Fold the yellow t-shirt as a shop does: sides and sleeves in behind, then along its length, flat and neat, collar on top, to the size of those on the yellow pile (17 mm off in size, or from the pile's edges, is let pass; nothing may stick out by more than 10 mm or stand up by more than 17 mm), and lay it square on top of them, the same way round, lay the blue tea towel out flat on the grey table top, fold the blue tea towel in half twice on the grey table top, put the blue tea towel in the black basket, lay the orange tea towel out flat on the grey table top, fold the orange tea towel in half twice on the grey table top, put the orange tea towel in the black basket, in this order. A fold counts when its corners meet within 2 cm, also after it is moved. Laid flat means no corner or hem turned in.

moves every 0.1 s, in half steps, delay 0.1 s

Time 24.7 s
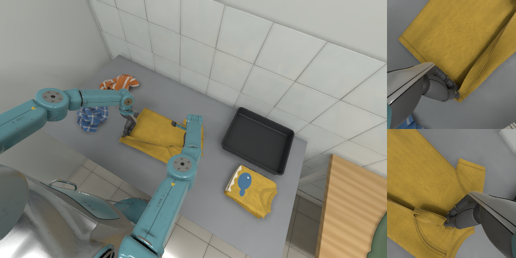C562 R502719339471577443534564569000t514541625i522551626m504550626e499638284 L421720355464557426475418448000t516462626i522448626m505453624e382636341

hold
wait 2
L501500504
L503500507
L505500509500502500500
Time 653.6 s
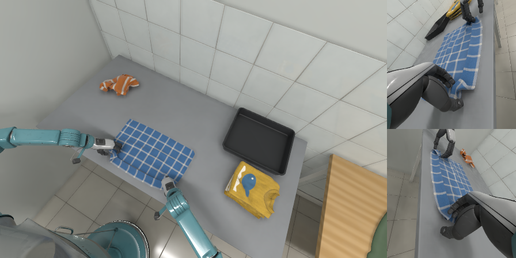C562 R484722284501600497463504593036t515521624i521572625m504572625e532668203 L408722329498600499405498468044t515482624i521424625m504424626e315664313

R510500518 L509500520 B490500500
R506500515 L508500515 B492500500
R504500511 L504500511 B495500500
L503500505 B497500500
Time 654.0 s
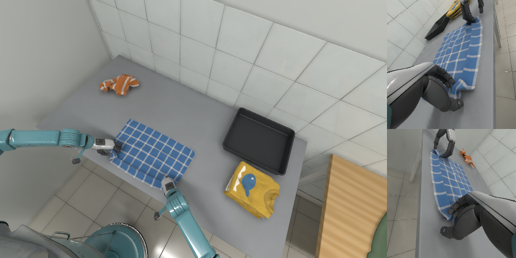C562 R484722284501600497463504593036t515521624i521572625m504572625e529668201 L408722329498600499405498468044t515482624i521424625m504424626e315664310

hold
L500500500
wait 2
R500498500
L500500500500500502500
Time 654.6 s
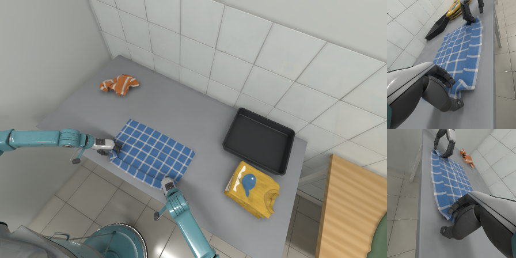C562 R484722284501600497463504593036t515521624i521572625m504572625e529668201 L408722329498600499405498468044t515482624i521424625m504424626e315664310

R500494500 L500500498497500506500
R502492500 L501500496497500510500
R502490500 L499500494496500512500
R502488500 L497500493499500510500
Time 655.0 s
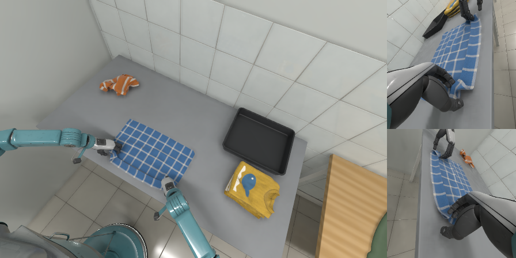C562 R484720284501600497463504593036t515521624i521572625m504572625e529668201 L408722329493600497406493468044t515482624i521424625m504424626e317663311

R500488500 L491500493499500508500
R500490500 L483500491497500506500
R500492498 L477500493497500506500
R502492498 L473498492
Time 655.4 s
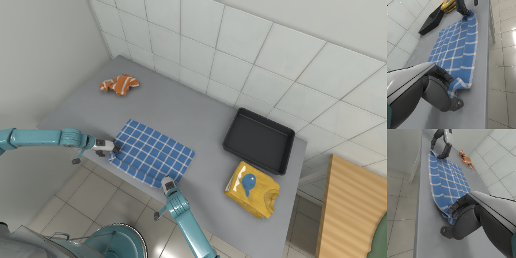C562 R484718284501600497463503593036t515521624i521572625m504572625e529667201 L405722327488599496406488468044t515482624i521424625m504424626e317663311

R502492498 L471498494499500504500
R502492500 L471498494497500506500
R502492500 L471498494
R502492500 L471498492499500504500
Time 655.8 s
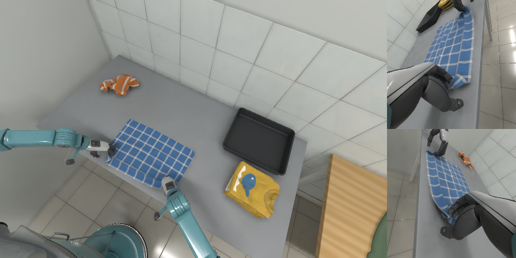C562 R485716284501600497463504593036t515521624i521572625m504572626e529666200 L399721325484599495407483468044t515482624i521424625m504424626e313662309

R502492498 L469498489
R502492498 L469500489500500502500
R502492498 L469500489498500502500
R502492498 L467498489497500504500
